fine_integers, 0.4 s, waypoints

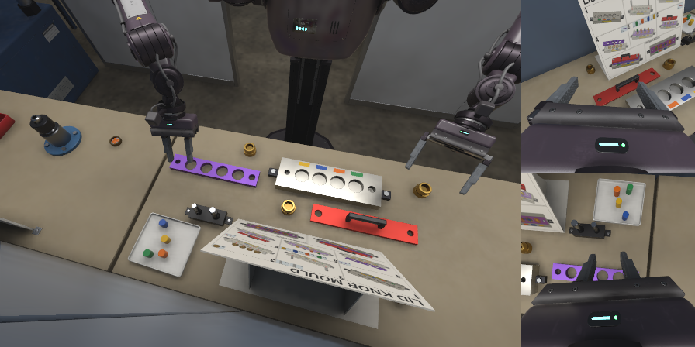R 499 -326 165, 50 3 -87, 9 -100 1, 44. L 487 315 214, 77 -37 -51, -53 -83 -20, 110. Base. Camera 825 -18 767, -45 -12 -88, -17 98 -4
49911,-32593,16545,-30216,-1380,-8068,4394,48681,31470,21412,24949,-8833,14908,11000,0,0,0

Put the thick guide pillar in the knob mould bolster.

59121,-23457,12044,-30761,-171,-6280,4394,47093,37689,18329,28438,-3165,13429,11000,0,6,2
